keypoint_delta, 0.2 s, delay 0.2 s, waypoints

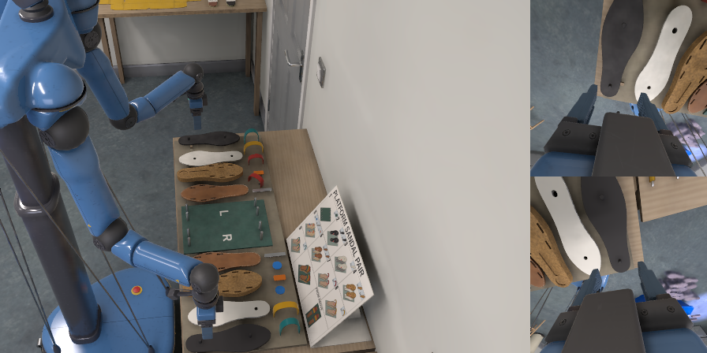R -112 1390 802, 0 100 0, 8 0 -100, 67. L -223 1384 1705, 0 100 -1, 19 -1 -98, 74. Base. Camera 1526, 3 70 71, 100 -4 0

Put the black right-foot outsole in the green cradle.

R500500500 L486505516498501502498499502 B500500500
